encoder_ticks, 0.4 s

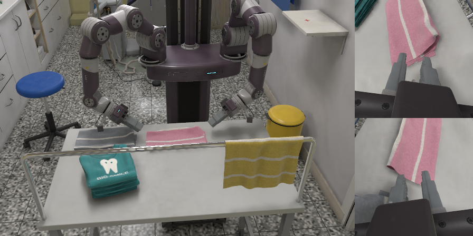R joints 49 45 35 93 -127 -60 -50, 334 -266 859, 22 80 -56, 66 30 69, 26. L joints 10 25 65 96 -82 -57 -63, 332 47 858, 20 -81 -56, -66 31 -68, 26. Torso joints 723. Base. Camera 1493 -202 1696, -82 7 -57, 9 100 -1
2601,2561,2451,3106,604,1368,1484,26,2159,2330,2789,3144,1117,1403,1333,26,723,0,0,2048

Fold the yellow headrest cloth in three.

2609,2553,2437,3105,585,1354,1504,26,2180,2315,2774,3161,1085,1407,1349,26,723,0,0,2048
